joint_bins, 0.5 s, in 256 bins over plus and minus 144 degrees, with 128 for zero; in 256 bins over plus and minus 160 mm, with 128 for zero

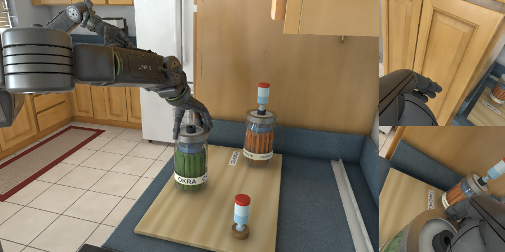R joints 114 56 -122 104 85 -42 25, 559 -224 181, -1 -1 -100, 90 44 -1, 81, tips 13 -12 103, 18 91 103, 3 91 105, -11 88 102, -24 85 87. L joints 10 80 20 131 91 -64 85, 435 249 360, 19 -78 -60, -94 -32 13, 81, tips 13 10 103, 18 -89 104, 3 -89 105, -11 -90 102, -24 -88 86. Torso joints 814. Base. Camera 322 -952 509, 29 88 -38, 95 -31 0

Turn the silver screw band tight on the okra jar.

128 120 128 130 116 106 174 238 128 128 128 128 128 128 128 128 128 128 128 128 128 128 128 128 128 128 128 128 128 128 255 128 128 128 128 128 128 128 128 128 128 128 128 128 128 128 127 128 128 128
